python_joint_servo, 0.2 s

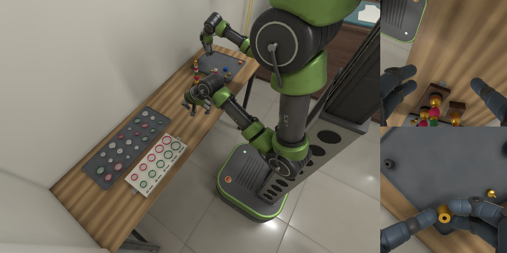R joints 4 12 94 -19 -70 -151, 595 -290 899, 2 -1 -100, -84 54 -2, 13, tips 0 -16 129, 12 14 130, -12 14 130. L joints -13 -25 135 -12 -69 -140, 376 144 936, 10 -25 -96, 93 37 0, 71, tips 0 45 145, 12 -43 146, -12 -43 147. Torso joints 683. Base. Camera 29 603 1629, 38 -42 -82, -82 -57 -8
right.servo_j([0.067, 0.201, 1.645, -0.338, -1.213, -2.627])
right.gripper.move(0.013)
right.move_thumb(0.000, -0.016, 0.129)
right.move_index(0.012, 0.014, 0.130)
right.move_middle(-0.012, 0.014, 0.130)
left.servo_j([-0.219, -0.436, 2.357, -0.201, -1.201, -2.445])
left.gripper.move(0.071)
left.move_thumb(0.000, 0.045, 0.145)
left.move_index(0.012, -0.043, 0.146)
left.move_middle(-0.012, -0.043, 0.147)
torso.move(0.683)
base.move(0.000, 0.000, 0.000)

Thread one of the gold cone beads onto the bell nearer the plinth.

right.servo_j([-0.043, 0.130, 1.854, -0.333, -1.357, -2.654])
right.gripper.move(0.012)
right.move_thumb(0.000, -0.016, 0.128)
right.move_index(0.012, 0.013, 0.130)
right.move_middle(-0.012, 0.013, 0.130)
left.gripper.move(0.072)
